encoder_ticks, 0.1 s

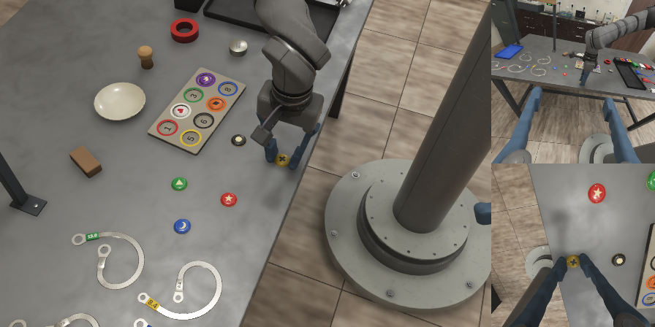R joints 69 29 -96 91 97 -89 64, 507 -111 15, 0 0 -100, 49 -87 0, 26. L joints 35 83 -59 131 116 -21 140, 430 184 232, 41 -79 -46, -88 -47 1, 124. Camera 920 271 776, -37 -44 -82, -77 63 1
2830,2375,956,3089,3147,1034,2771,26,2449,2993,1372,3539,3370,1804,3637,124

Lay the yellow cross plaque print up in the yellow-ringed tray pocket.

2830,2350,947,3102,3141,1028,2814,26,2449,2993,1372,3538,3372,1804,3635,124
